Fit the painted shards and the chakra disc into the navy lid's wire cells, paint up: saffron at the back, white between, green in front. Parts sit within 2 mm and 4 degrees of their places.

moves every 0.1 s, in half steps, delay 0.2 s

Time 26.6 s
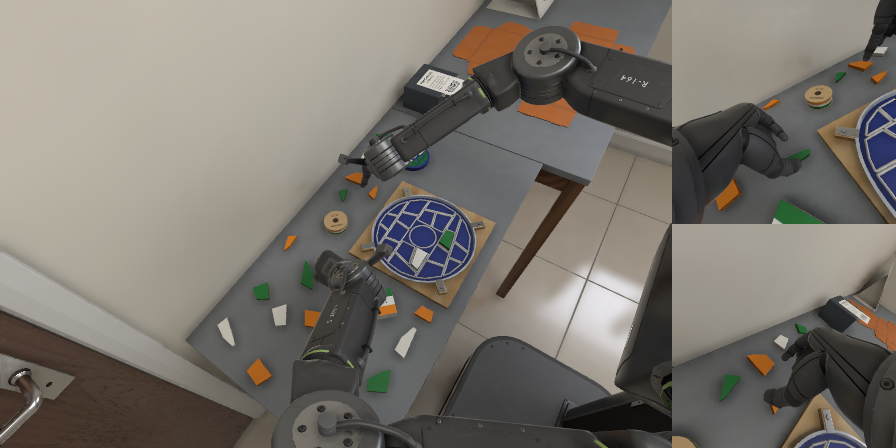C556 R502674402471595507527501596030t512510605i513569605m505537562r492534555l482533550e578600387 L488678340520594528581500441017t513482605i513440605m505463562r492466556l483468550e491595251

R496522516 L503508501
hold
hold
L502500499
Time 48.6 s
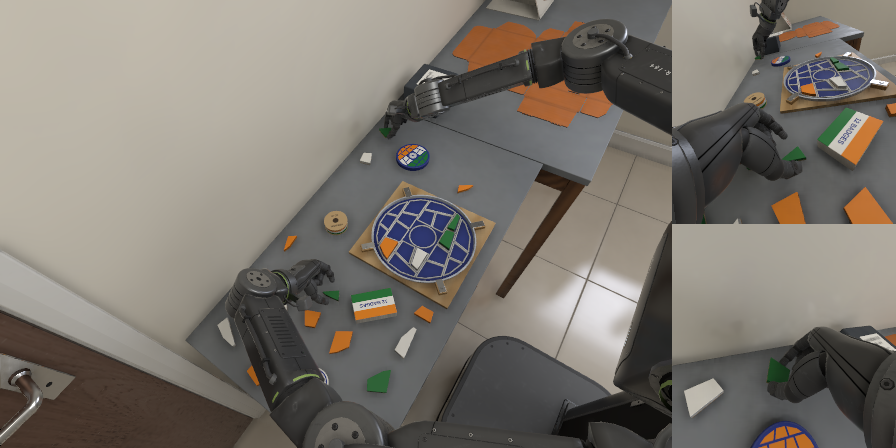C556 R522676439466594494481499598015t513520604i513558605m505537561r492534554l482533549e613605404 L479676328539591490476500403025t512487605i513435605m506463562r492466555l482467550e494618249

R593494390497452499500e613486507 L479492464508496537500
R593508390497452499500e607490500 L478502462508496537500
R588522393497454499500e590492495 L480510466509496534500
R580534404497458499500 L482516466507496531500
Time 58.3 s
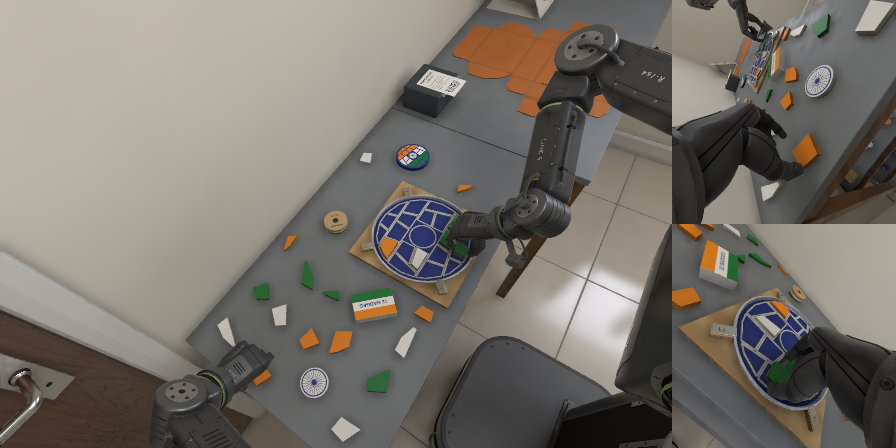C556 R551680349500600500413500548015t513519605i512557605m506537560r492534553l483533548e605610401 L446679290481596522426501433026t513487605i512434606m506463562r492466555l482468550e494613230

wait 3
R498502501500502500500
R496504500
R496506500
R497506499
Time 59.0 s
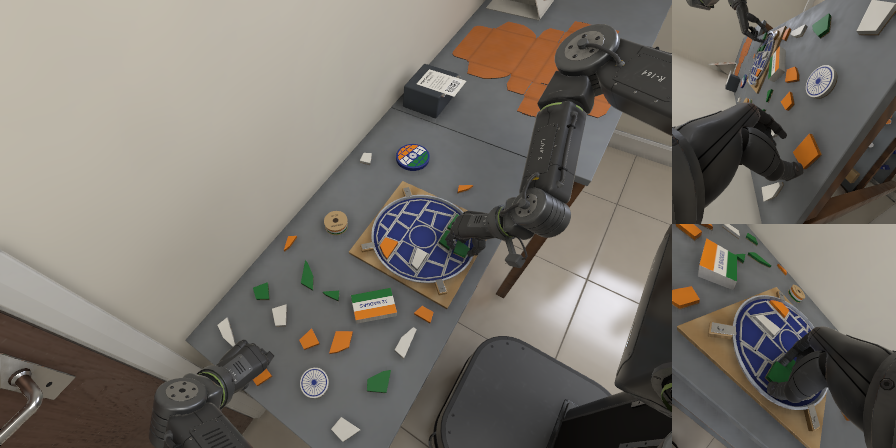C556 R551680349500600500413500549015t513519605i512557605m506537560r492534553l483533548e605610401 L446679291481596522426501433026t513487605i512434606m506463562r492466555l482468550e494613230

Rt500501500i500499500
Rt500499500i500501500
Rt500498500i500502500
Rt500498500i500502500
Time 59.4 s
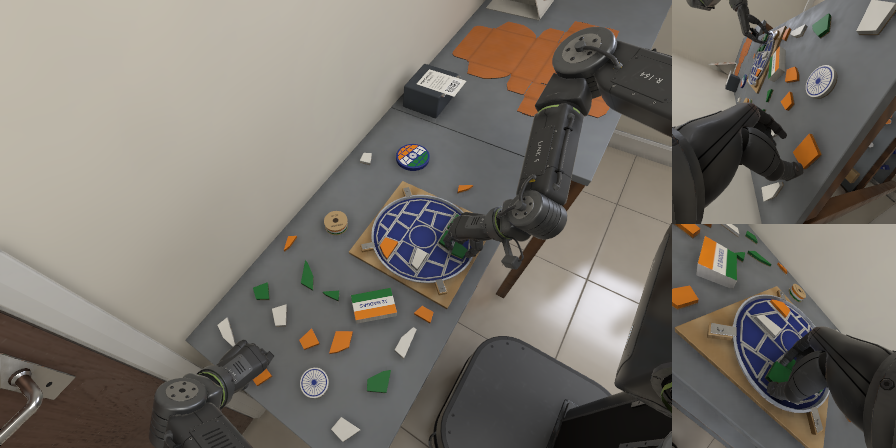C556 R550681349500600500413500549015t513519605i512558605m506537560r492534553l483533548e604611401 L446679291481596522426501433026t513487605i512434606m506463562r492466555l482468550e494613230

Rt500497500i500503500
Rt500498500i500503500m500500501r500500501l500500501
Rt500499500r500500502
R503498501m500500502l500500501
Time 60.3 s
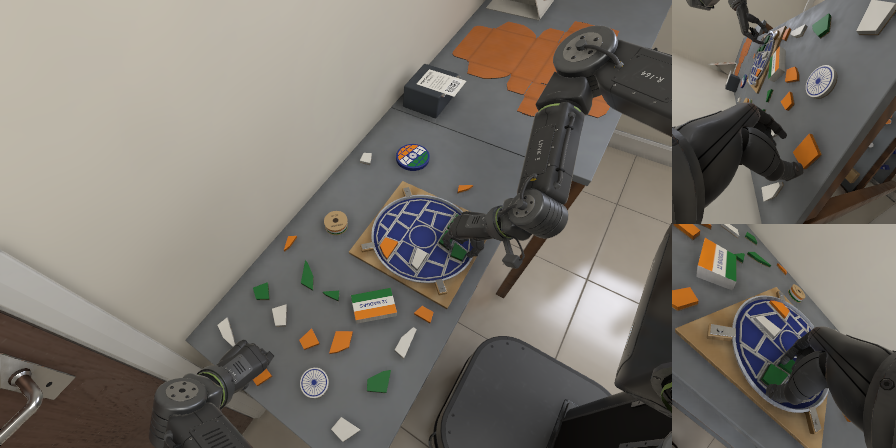C556 R550679349500600500413500549018t513518605i512561605m506537562r492534555l482533550e605609401 L446679291481596522426501433026t513487605i512434606m506463562r492466555l482468550e494613230

R492468526500472500500t500505500i500495500e538454517
R489478532500466500500t500504500i500495500e545454517
R487488538500462500500t500505500i501495500e548462514
R488496539500460500500t500505500i501494500e548470511
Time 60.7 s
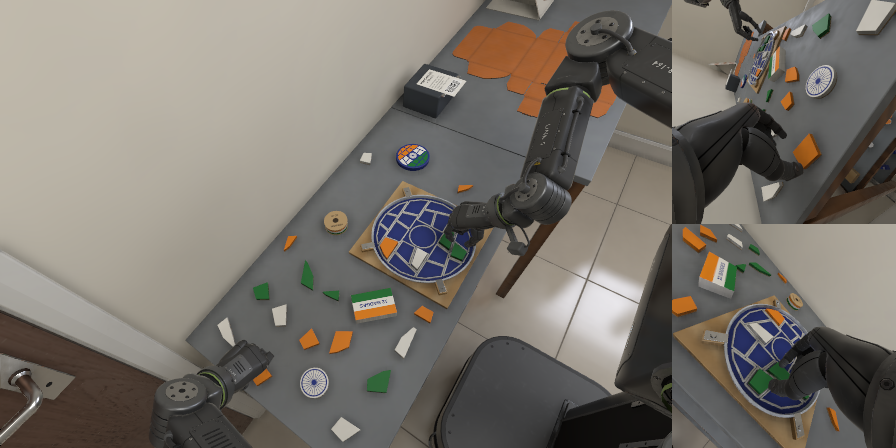C556 R549674352500600500408500539008t513524605i513554605m506537562r492534555l482533550e610602404 L446679291481596522426501433026t513487605i512434606m506463562r492466555l482468550e494613230

R488502539500460500500t500505500i501495500e543472510
R489508537498462501500t500503499i500497499e534478506
R489514532499466503500t500503499i500497499m500500499r499500499l500500499e521482504
R492520526499472503500m499500500r499500500l500499500e514496501
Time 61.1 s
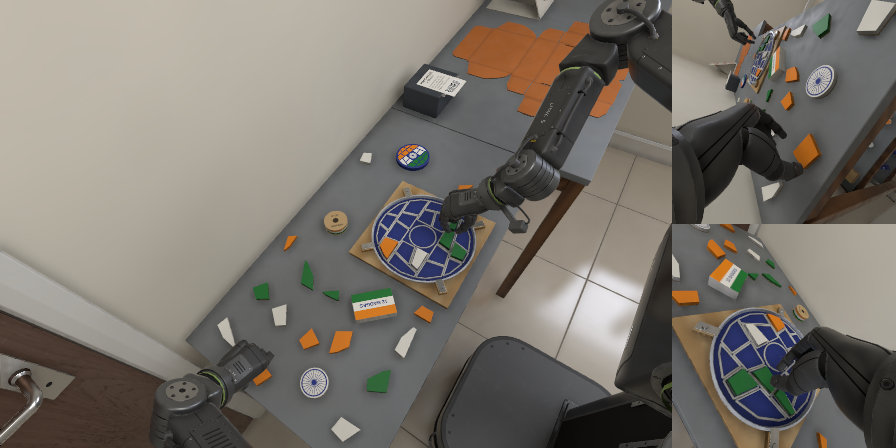C556 R547673359501600500401501517000t513530605i514548606m506537562r492534555l482533550e618597406 L446679291481596522426501433026t513487605i512434606m506463562r492466555l482468550e494613230

R493522520500480500500m500500499r500500499l500500499e507506500
R497520511500488500500t500501500i500499500m500500499e504516500
R500520504m500500498r500500499e504524500
R501520502r500500499l500500499
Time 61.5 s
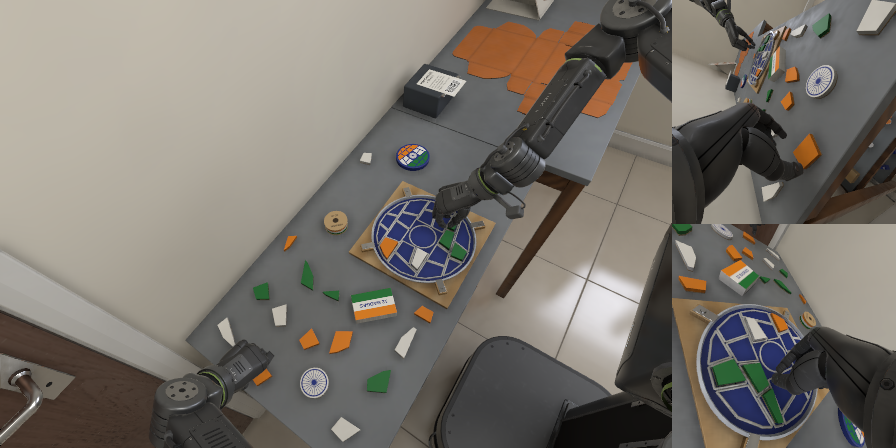C556 R545676363500600500400500502000t513532604i514546605m505537562r491534555l482533549e620597406 L446679291481596522426501433026t513487605i512434606m506463562r492466555l482468550e494613230

R503522501
R502518499
R502514499
R505508501
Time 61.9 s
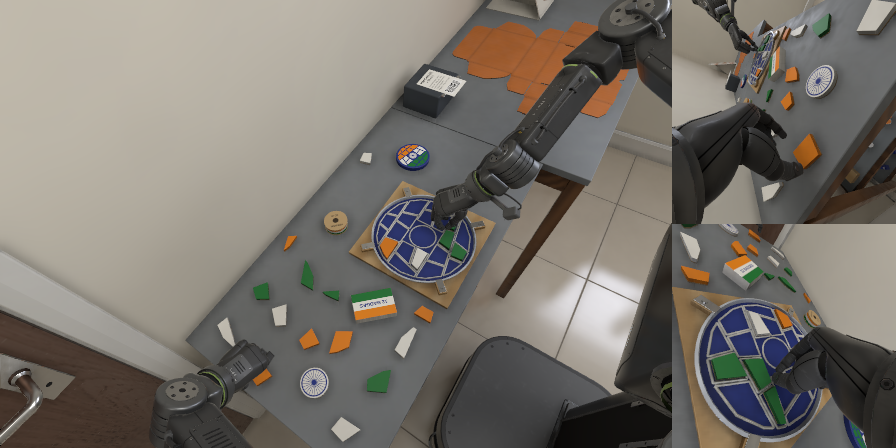C556 R545679364500600500400500500000t513533604i514545605m505537560r492534554l482533548e620600406 L446679291481596522426500433026t513487605i512434606m506463562r492466555l482468550e494613230

R508504505
R510502506
R510500506
R510498506
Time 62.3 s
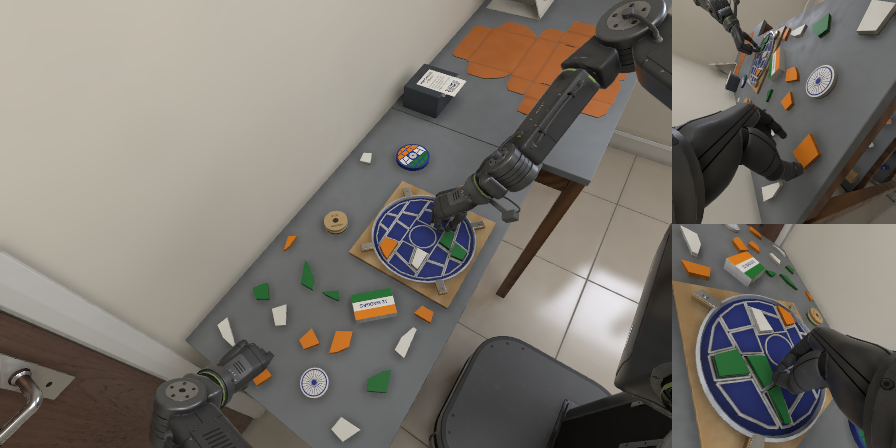C556 R545682364500600500400500500000t513533604i514545605m505537560r492534553l482533548e621602406 L446679291481596522426501433026t513487605i512434606m506463562r492466555l482468550e494613230

R510498506
R508498505
hold
R503488501t500498501i500502501m500500502r500500502l500500502
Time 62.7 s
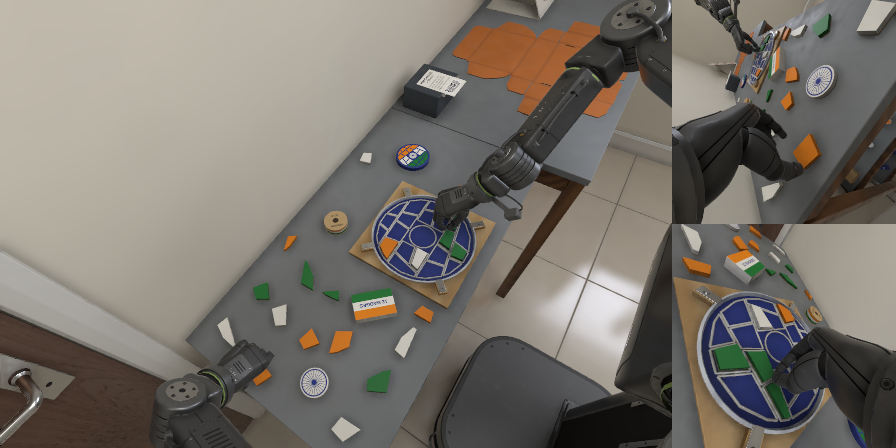C556 R547681365500600500400500500000t513533604i514545605m505537560r492534553l482533548e623601406 L446679291481596522426501433026t513487605i512434606m506463562r492466555l482468550e494613230

R504474502t500501500i500499500m500500501r500500501l500500501
R514450515t500499500i500501500m500500502r500500502l500500501
R524432532l501500501e559462505
R537428550t500499500e586466500 Le500500504
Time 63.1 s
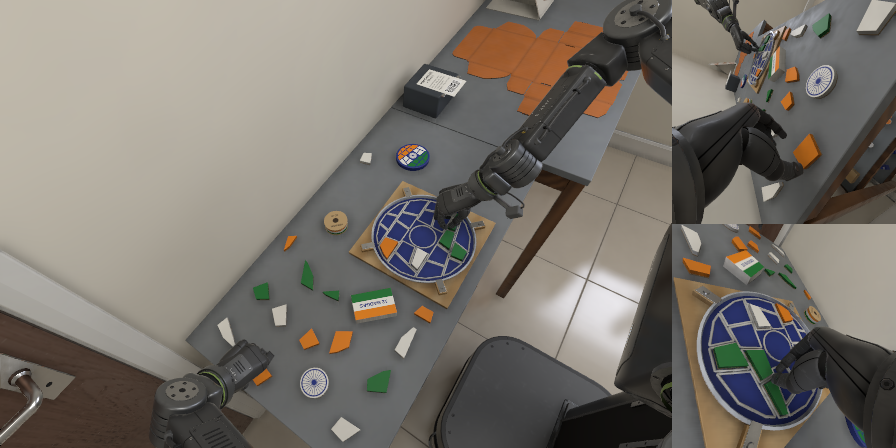C556 R547679365500600500400500500000t513532604i514546605m505537561r492534555l482533549e625599406 L446679291481596522426501433026t513487605i512434606m506463562r492466555l482468550e494613230

R545436560e596478494
R535458547e573490494
Re539500495
Ri500499500
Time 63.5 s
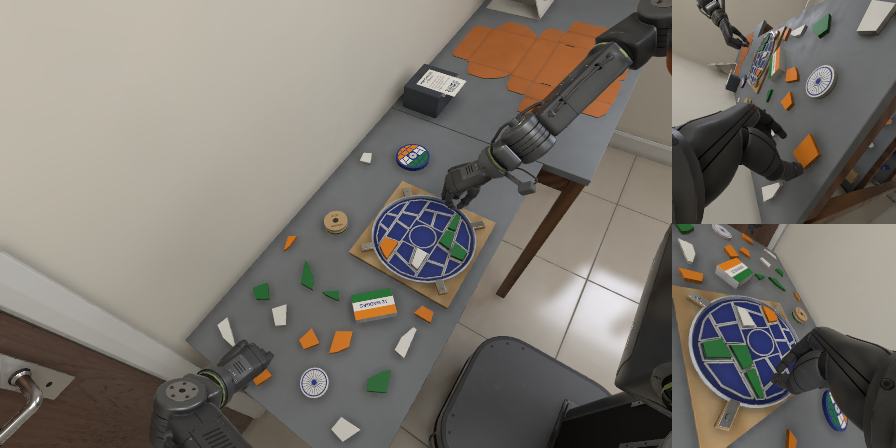C556 R553668374500600500400500500000t513532604i514547605m505537562r492534556l482533550e639595406 L446679291481596522426501433026t513487605i512434606m506463562r492466555l482468550e494613230

hold
Ri500500501
hold
hold
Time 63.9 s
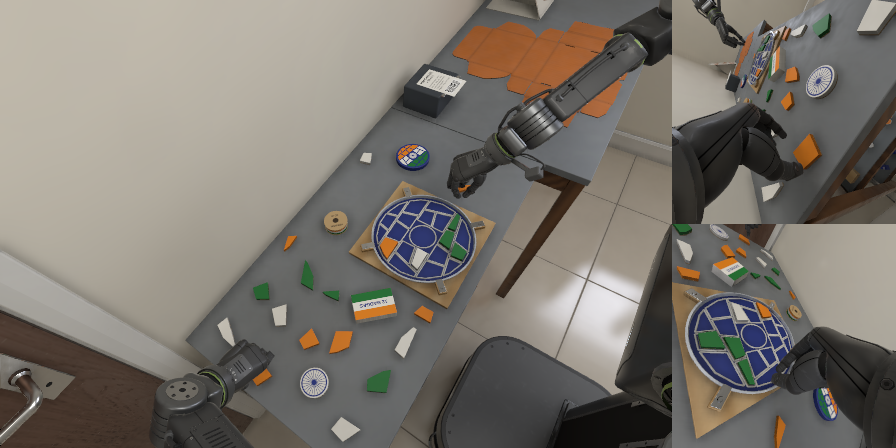C556 R554667376500600500400500500000t513532604i514546605m505537562r492534556l483533550e641595406 L446679291481596522426501433026t513487605i512434606m506463562r492466555l482468550e494613230

hold
hold
R502498499
hold
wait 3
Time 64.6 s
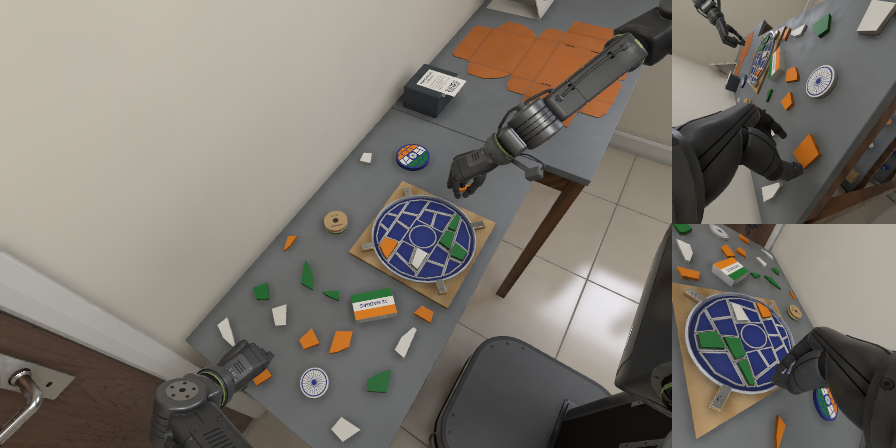C556 R554666376500600500400500500000t513532604i514547606m505537562r492534556l483533550e641595406 L446679291481596522426501433026t513487605i512434606m506463562r492466555l482468550e494613230

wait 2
L501522497
L500542496499500503500
L500548496
L500536496t500496500i500503500
Lt500494500i500506500
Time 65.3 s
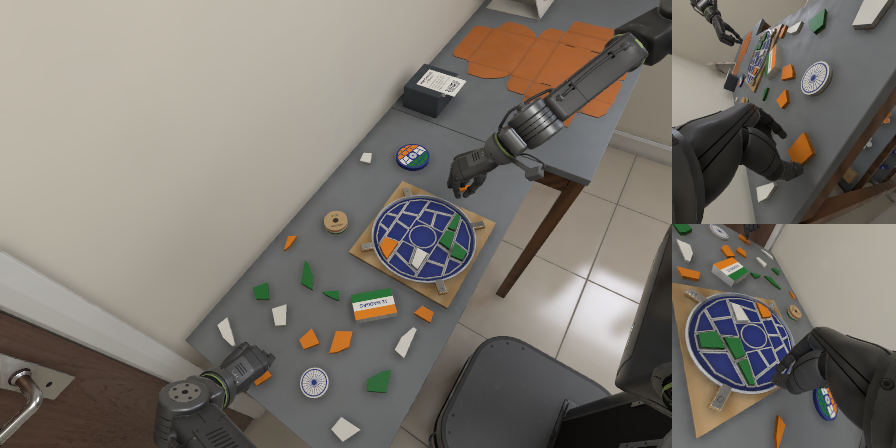C556 R554666376500600500400500500000t513532604i514547606m505537562r492534556l483533550e641595406 L446684290480596522426500433026t513487605i512434606m506463562r492466555l482468550e494616232

hold
Lt500494500i500506500
Lt500494500i500506500
Lt500498499i500502499
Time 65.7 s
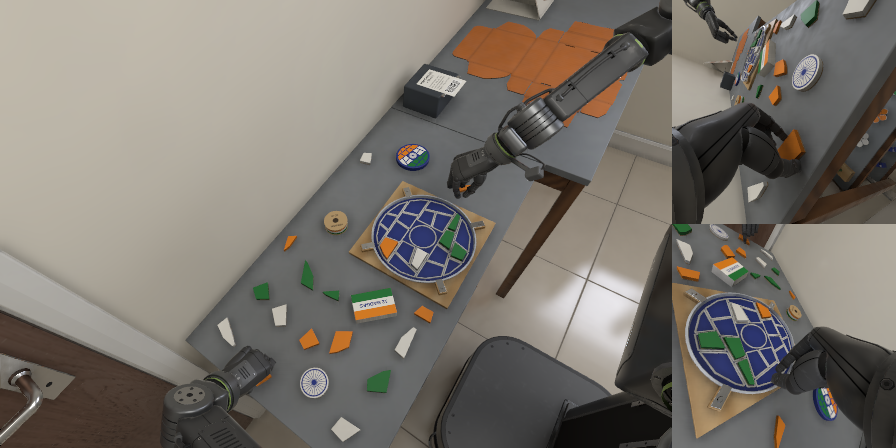C556 R554666376500600500400500500000t513532604i514547606m505537562r492534556l483533550e641595406 L445686290480596522426500433019t512483605i512439606m506463562r492466555l482468550e495617233

R502500499500498500500t500498500i500503499 L503498501t501495499i501505499m500500499r500500499
R502502503500492500500t500492500i499508499 L503490501m500500498l501499499
R505504509500482500500t500490500i499510499 L505476501500498500500i501504499m500500497r500500498l501499498
R509506515500468500500i499508500 L517452513500490500500
R513510518500454500500e514502496 L534434531500478500500
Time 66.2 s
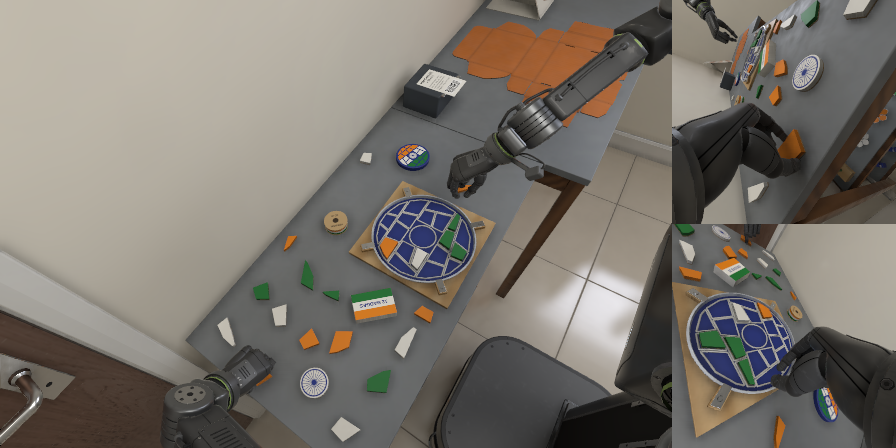C556 R554667376500600500400500497004t513527604i513551605m505537562r492534556l483533550e641595406 L445686290480596521426499433017t513481605i513441606m506463561r492466554l482467549e495617233

R514512524500444500500e511506498 L560432558500460500500e505450437
R514514527500438500500 L582440579500444500500e506448443
R513512530501436502500 L599458597502434499500e501448467
R511512526501438502500 L607476602502430499500e496454493
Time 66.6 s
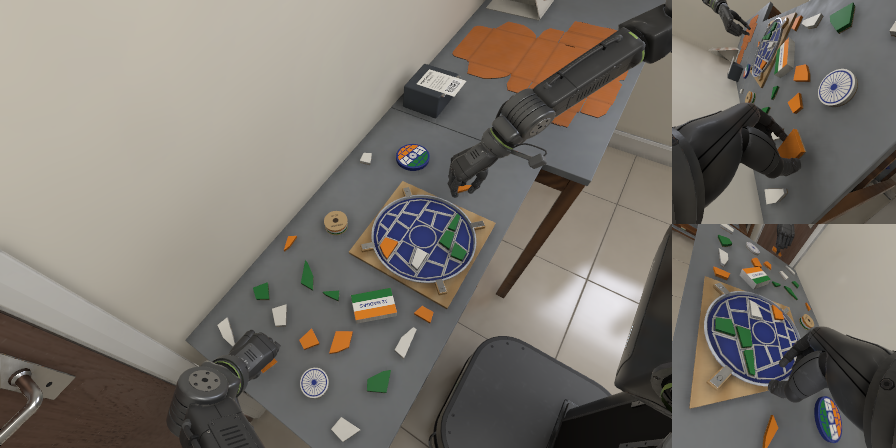C556 R556669380501600500405501468012t513522604i513557605m505537562r492534556l483533550e643595405 L453675298475596516440498420017t513481605i513440605m506463559r492466553l483467548e495609223

R511510523501442502500 L607488602504432500500
R510510522500446500500 L605494598504436500500e487480540
R509508520500448500500 L601494596506440499500e488512554
R510506522498444501500 L604496601504434500500
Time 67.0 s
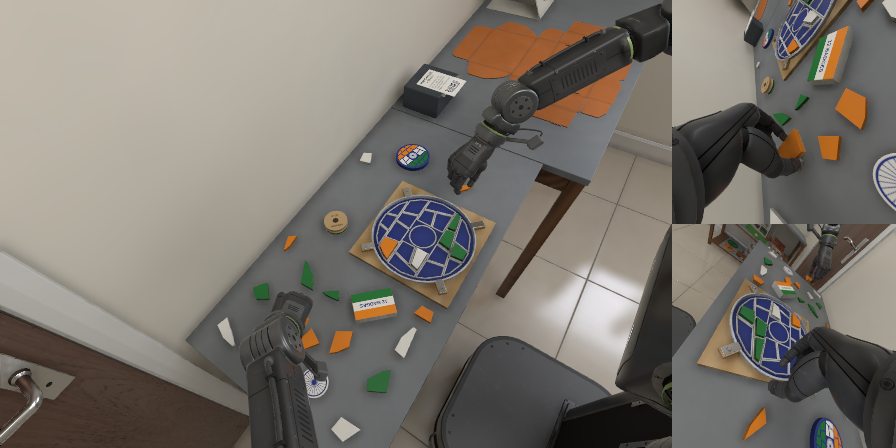C556 R558671384500600501419501441012t513521604i513557605m505537562r492534556l483533550e642596406 L467673312471595506471497404017t513481605i513440605m506463559r492466553l483467548e494603222

R513502522498438501500 L608496613503424501500
R514500527500432500500 L614496623504416502500
R515498529500430500500 L620494629506412503500e514566677
R515500529500430500500 L623498629504412502500e531538707
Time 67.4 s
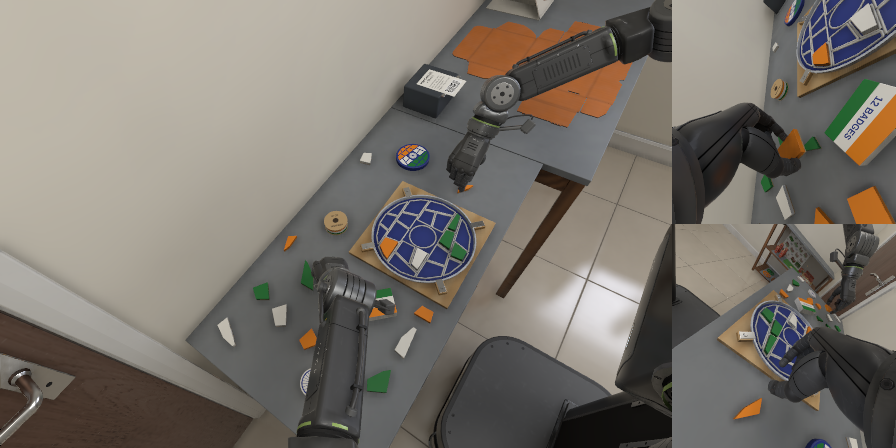C556 R559672388500600500443500418012t513521604i513557605m505537562r492534556l483533550e639598406 L485673329471596495509497400017t513481605i513440605m506463559r492466553l483467548e492607234

R515502529500432500500e445498502 L626506627503412501500e553490731
R514510527502434499500e443498501 L620514620501418502500e579430744
R513516525502440499500e445500498 L608520608500424504500e606406730
R511524519502450499500 L582524584500438504500e613422684
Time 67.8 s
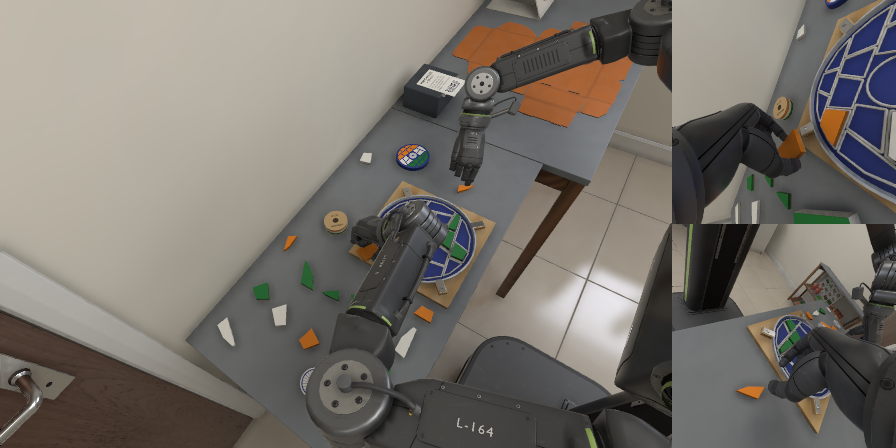C556 R562672393500600499479499402012t513521604i513557605m505537562r492534556l483533550e632600407 L505673350477596484555499417017t513481605i513440605m506463559r492466553l483467548e496614265

R507530512502462499500 L560526562500452504500e603466627
R505528504502478499500 L537524536501470502500e568500571
R502522499 L519520517e538510533
R501512497 L506512503e513512511
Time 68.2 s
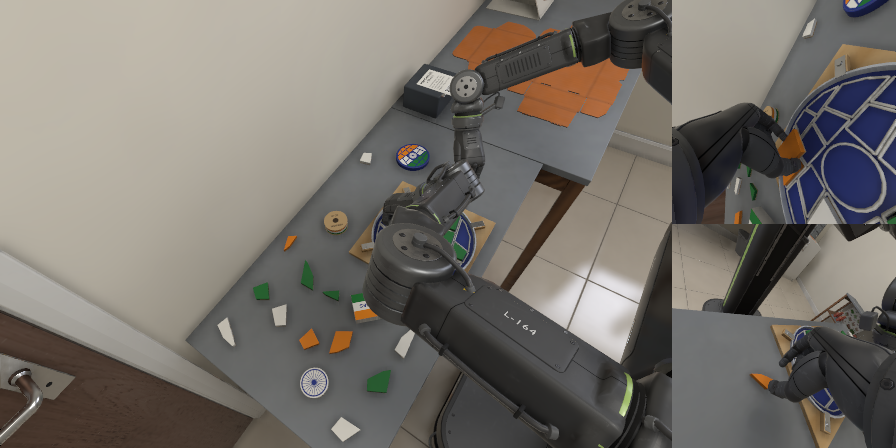C556 R563677396500600499507499400012t513521604i513557605m505537562r492534556l483533550e624600406 L519678365482595476581500441017t513481605i513440605m506463559r492466553l483467548e513602298

L502504499
hold
hold
hold
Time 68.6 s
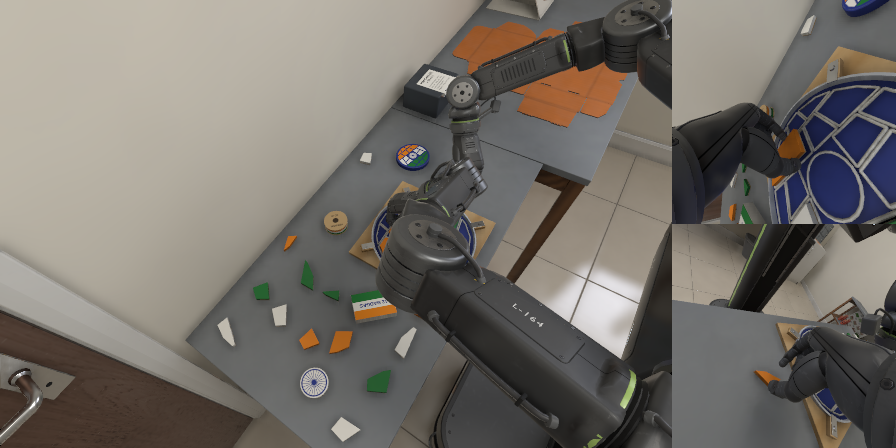C556 R563679396500600500510500400012t513521604i513557605m505537562r492534556l483533550e622602406 L520680366483595475583500444017t513481605i513440605m506463559r492466553l483467548e517603302

hold
hold
L500500496
R500498496 L499500494
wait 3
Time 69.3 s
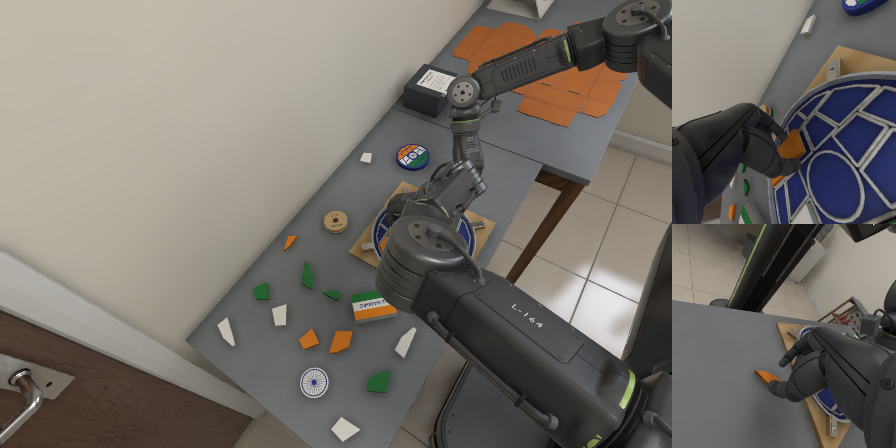C556 R563679396500600500510500400012t513521604i513557605m505537562r492534556l483533550e622602406 L520681366483595476583500444017t513481605i513440605m506463559r492466553l483467548e517604302

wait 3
R501520495500498500500 L497504499t500496499i500503500m500500499r500500499
R501542495500496500500 L495510499t500497499e500516496
R501546495 L495512499e500522496
R501534497t500502500i500498500 L496512498t500498500i500503500m500500501
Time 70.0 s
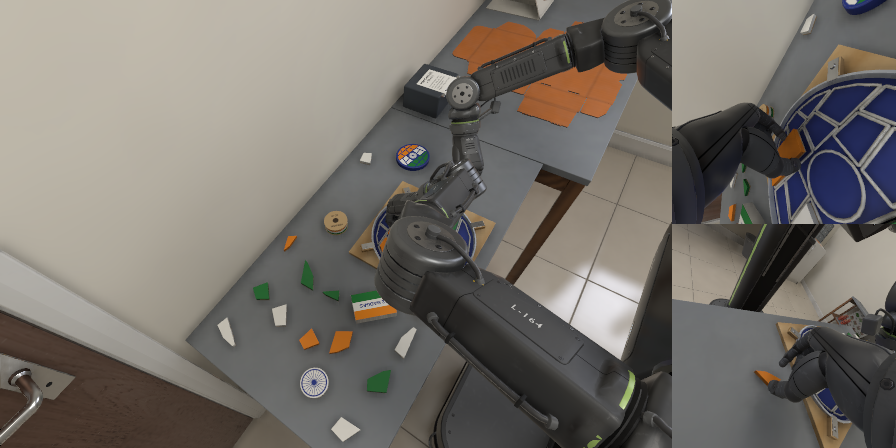C556 R563680396500600500510500401012t513521604i513557605m505537562r492534556l483533550e622602406 L520681366483595476583500444017t513481605i513440605m506463559r492466553l483467548e517604302

R501516497t500505500i500496500 Lt500499500i500501500
Lt500500501i500499500m500500501
Rt500504500i500496500 Lt500501500i500498500m500500499
Rt499503500i500496500 Lt500502500i500498500m500500499
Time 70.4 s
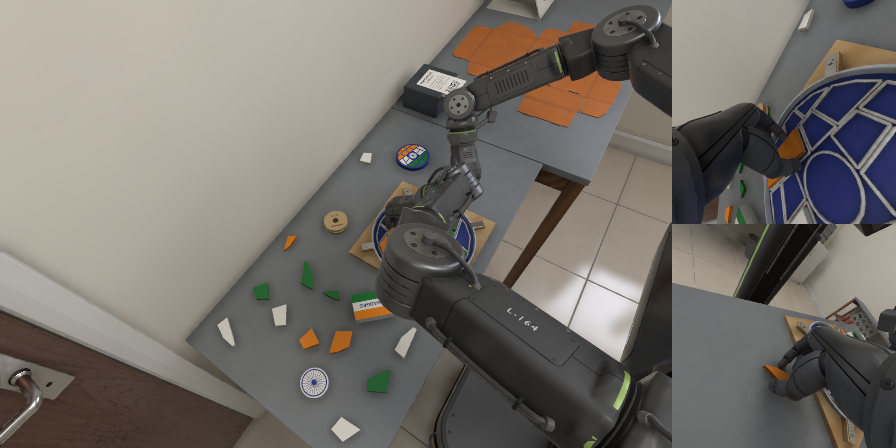C556 R563686396500600500511500401008t513524604i513554605m505537562r492534556l483533550e620605405 L519683366483595475583500444018t513482605i512440606m506463559r492466552l483467548e517607301

Rt499503500i500496500 Lt500503500i500497500
Rt500503500i501495500 Lt500503500m500500501r500500501l500500501
Rt500501500i500498500 Lm500500502r500500502
Rm500500499r500500499l500500499 Lm500500503
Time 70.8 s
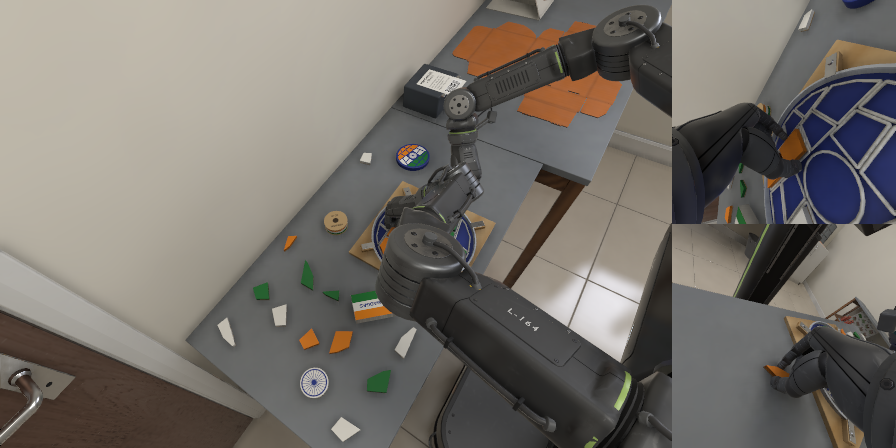C556 R563686396500600500511500401003t512528604i513551606m505537562r492534556l483533550e620605405 L519683366483595475583500444022t512484605i512436606m506463559r492466552l482467548e517607301

R501500497i500499499 Lr500500502l500500501
R501498497r500500498
R501488497m500500499l500500499 L501488497l500500501
R500476496500502500500 L498476497502500499500t500501500i500499500e496478500
R489452490500512500500 L488460484503494498500t500503500i500498500m499500501e488454495
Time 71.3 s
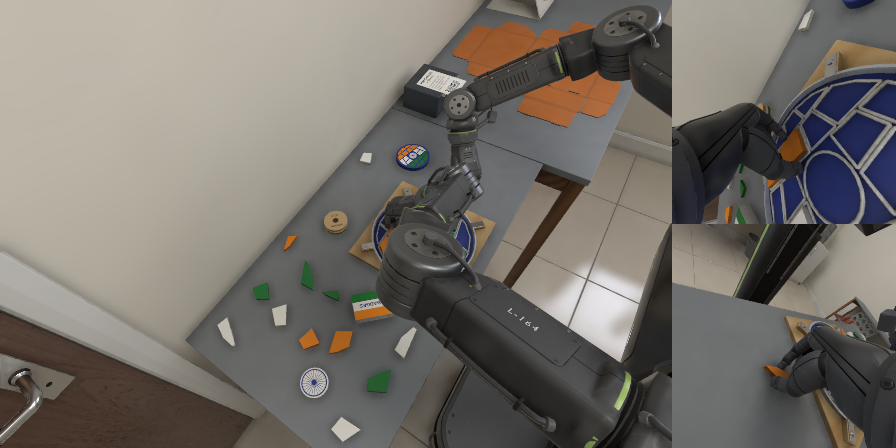C556 R563686396500600500511500401004t512527605i513551605m505537562r492534554l482533549e620605405 L519683366483595475583500444023t512485605i512436606m506463562r492466555l482467549e517607301

R475436482500528500500 L474450469505484497500l500501501e477440485
R452430470501554502500 L455450443507472496500
R433440458500576500500e516476504 L435458422509460495500e459426459
R417456449500594500500e508478502 L419470402510450494500e459420450
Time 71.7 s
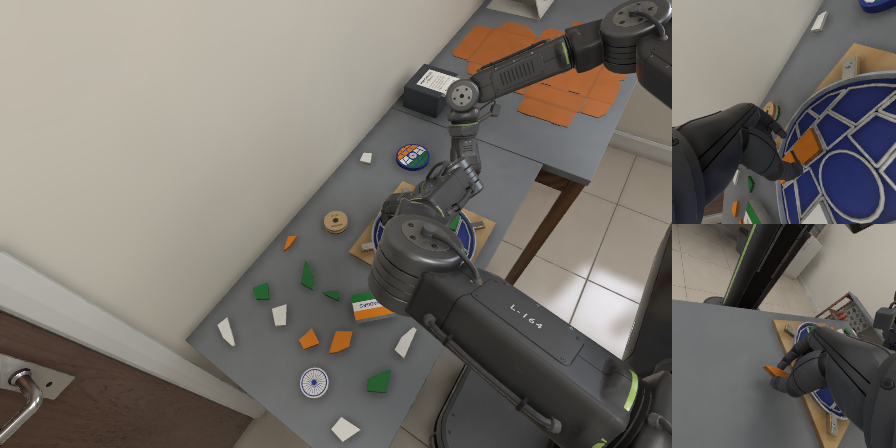C556 R561679394500600500502500400004t512527605i513551605m505537561r492534554l482533549e622602406 L517677363485596477585501448026t512488605i513434606m505463562r492466555l482467550e515600300

R406474444500606500500e495478499 L409480389513442495500e458428441
R402488440501614502500t501501500e480472498 L405490382514438496500e450460427
R403496441499612503500e456456493 L406496384514440496500e447482418
R418496448499592505500e447448492 L422498404511450498500e461488435
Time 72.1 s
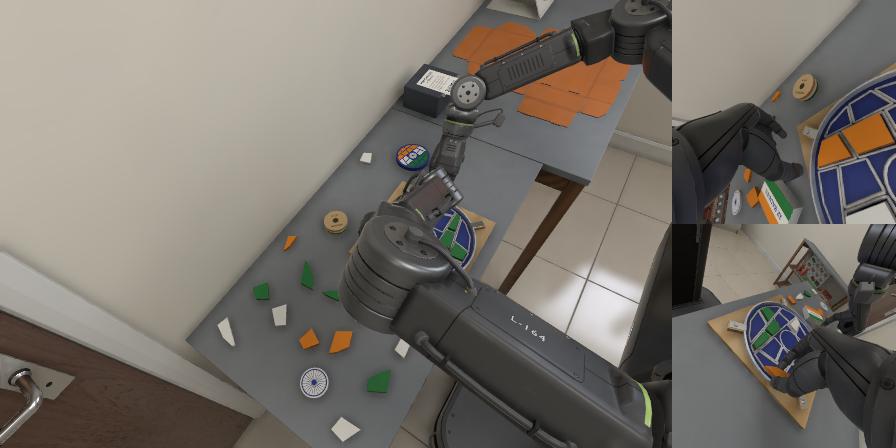C556 R546672386502600501444502417004t512527605i513551605m505537561r492534554l482533549e623597406 L502672346495598482597501478027t512488605i513434606m505463563r492466555l482468550e505586289

R440496461499568505500t500502499i500498500 L443498427509462499500e478480455
R457496470500550504500 L460498447504472500500e490482476
R465498476499544503500 L467498457504476500500e494476478
R466498478501542502500e422430467 L468498458504478500500e497480483
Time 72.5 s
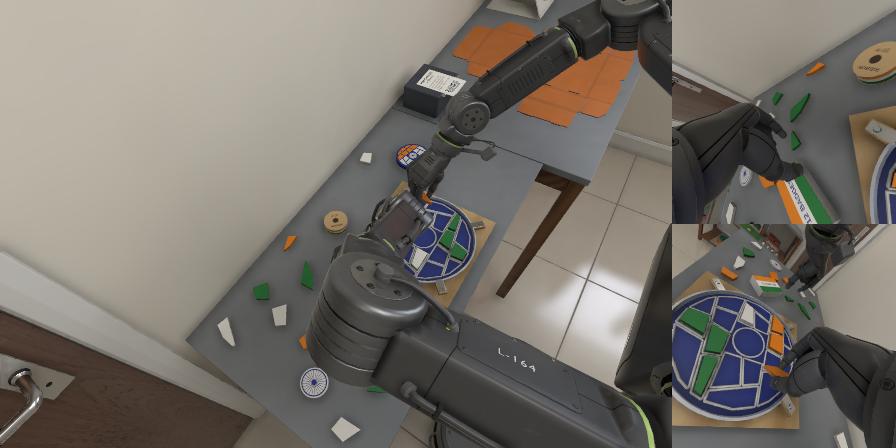C556 R534672379501600500415501448004t513527604i513551606m505537561r492534554l482533549e616590405 L492672333500599487600500501027t512488605i513434606m505463563r492466555l482468550e500584280

R464500470499544498500e447478480 L461500449505474501500e494480478
R449502461499560498500e472550500 L448502435508468502500e487488461
R433506458500578500500e472594503 L436504419511460503500e477496442
R420510459502592503500e450602490 L429510412512454505500e474506432
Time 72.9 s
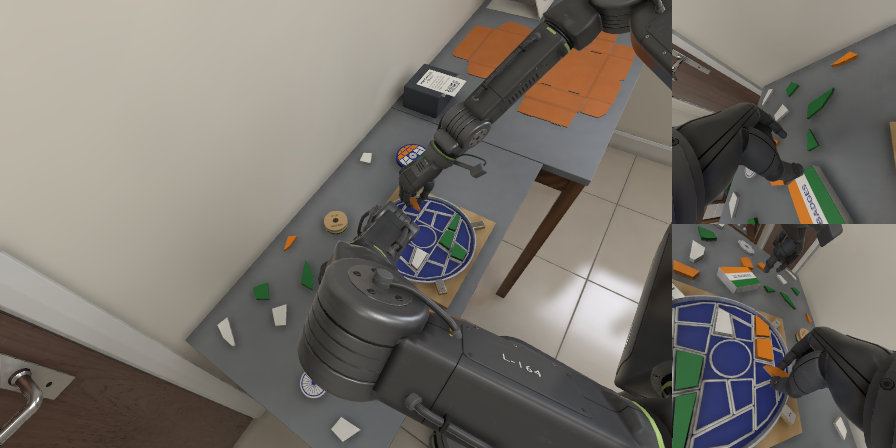C556 R527672374502600500403502474003t513527604i513551606m505537561r492534554l482533549e604582401 L485672324501600491599500517027t512488605i513434606m505463563r492466555l482468550e499580275

R416514459501594506500e424588470 L426518407512452505500e473522430
R428524461501582506500e419572462 L438524418509458504500e477530442
R446532467503564505500 L452530435506466503500
R469530479502540503500 L472526461504480502500
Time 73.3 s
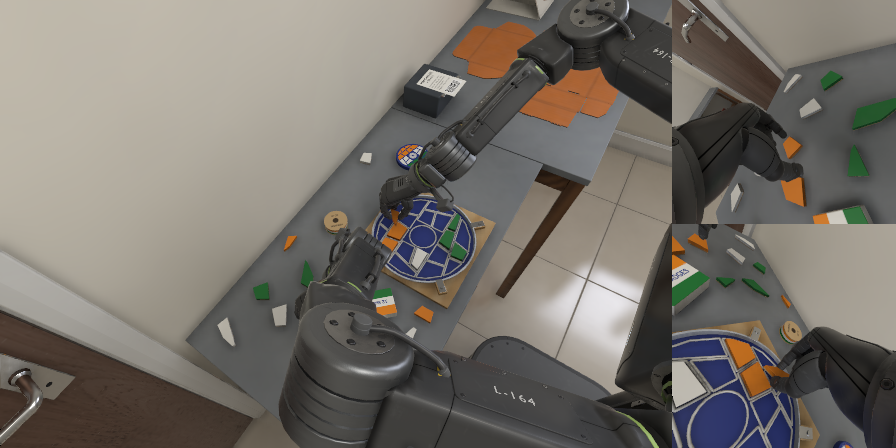C556 R516675368502600499402502519003t513527604i513551606m505537561r492534554l482533549e598594400 L474674312501600498592500539027t512488605i513434606m505463563r492466555l482468550e495581266

R488524491 L487520482
R499514498 L497510495
hold
hold
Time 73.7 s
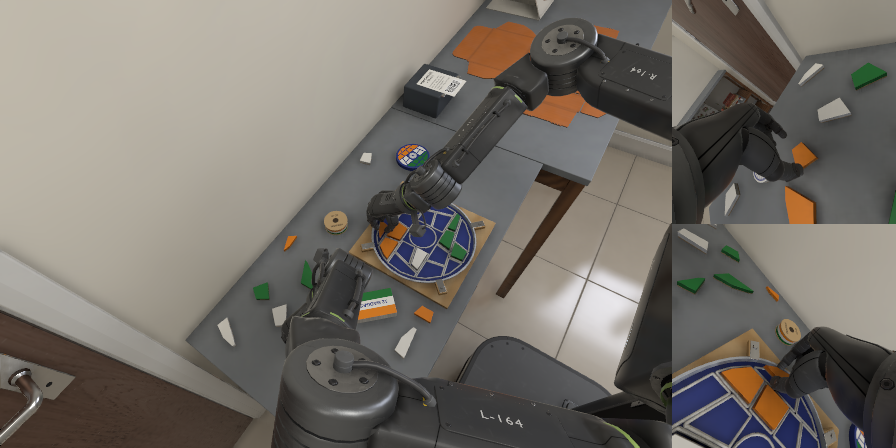C556 R510679365500600500409500540003t513527604i513551606m505537561r492534554l482533549e588602394 L469679305500600500587500550027t512488605i513434606m505463563r492466555l482468550e493585260

R502500499
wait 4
R503500501 L503498501
R504500502
hold
L503498501
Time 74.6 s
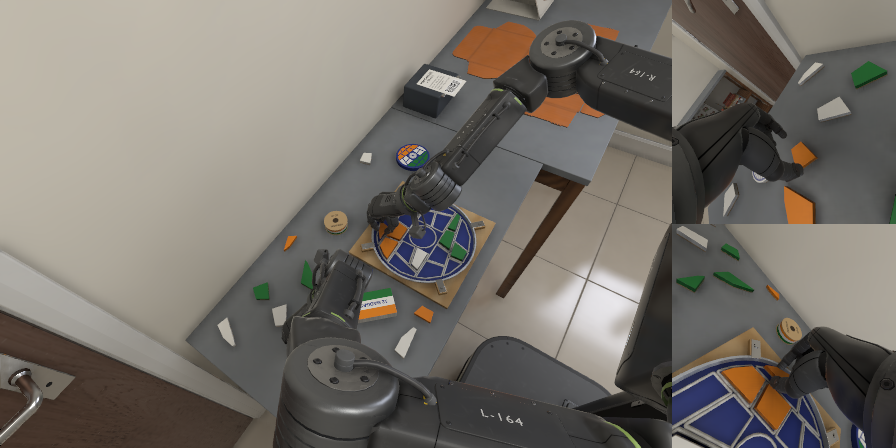C556 R510680365500600500409500541003t513527604i513551606m505537561r492534554l482533549e588603394 L469679305500600500587500550027t512488605i513434606m505463563r492466555l482468550e493585260

hold
hold
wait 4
R499502498500502500500 L502522499500498500500
R497504499 L503542498
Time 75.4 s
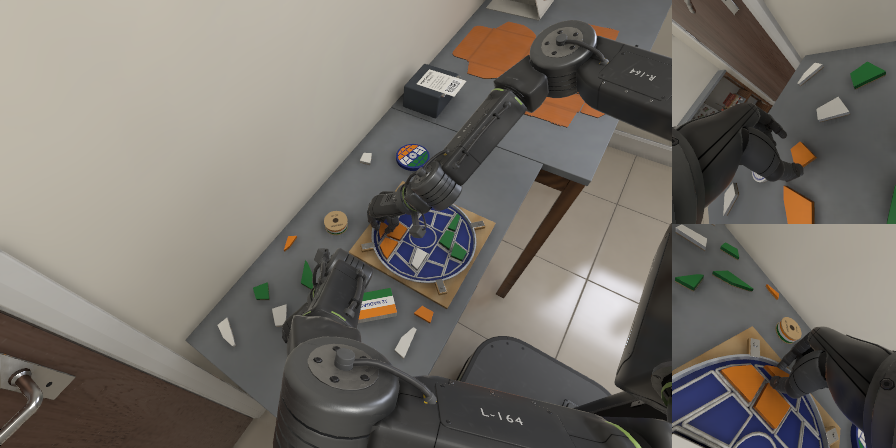C556 R510680365500600500409500541003t513527604i513551606m505537561r492534554l482533549e589603394 L469679306500600500587500550027t512488605i513434606m505463563r492466555l482468550e493585260

R497506499 L503548498
R500506500t500501500 L502534499t500496500i500504500
Ri500499500 L502516499t500493500i500506500
Rt500499500i500501500 Li500506500
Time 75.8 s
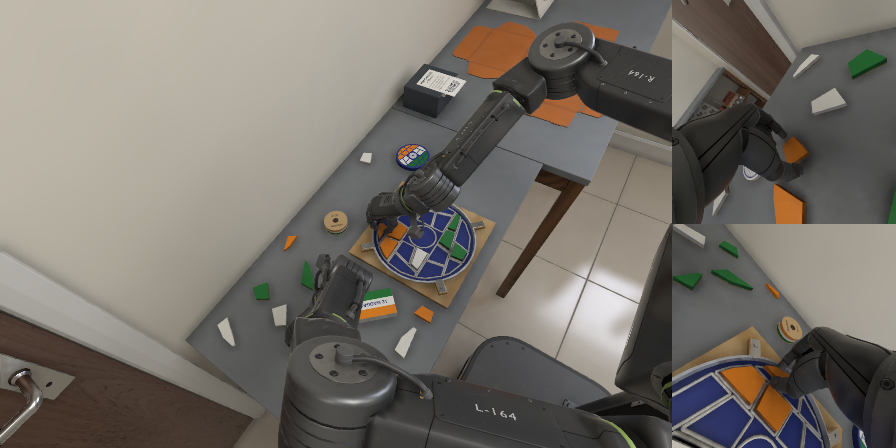C556 R510681365500600500409500541004t513527604i513551606m505537561r492534554l482533549e588604394 L469686306500600500586500550026t512487605i513434606m505463562r492466555l482468550e493590262

Rt500499500i500502500 Lt500494499i500507499
Rt500498500i500502500 L502500499t500494499i500507499
Rt500497500i499503500 Lt500498499i500504499l500500499
Rt500498500i499504500m500500501r500500501l500500501 Lm500500499
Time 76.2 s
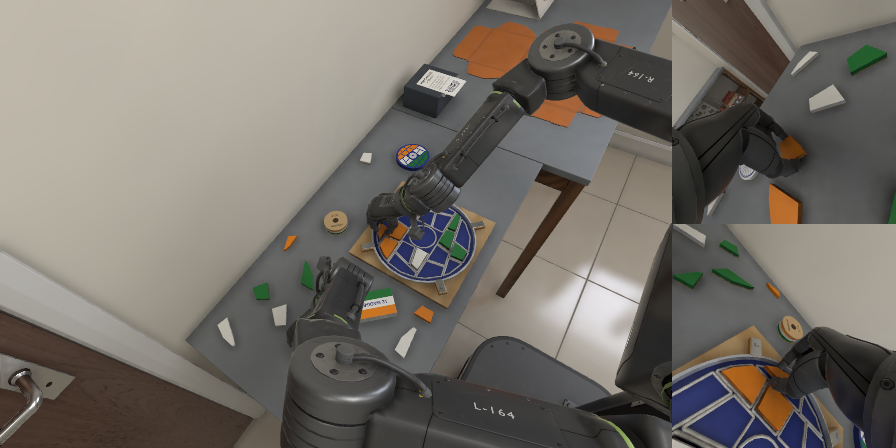C556 R510681365500600500409500541006t513526604i513552606m505537561r492534554l482533549e588604394 L469686305500600500586500550017t512481605i512439606m505463562r492466555l482468550e493591262

Ri500503500 Lr500500499
Ri500501500r500500501
Rr500500501
R502496499 L502498499
R502488499 L502488499
R501476502t500498500i500502499 L504476502
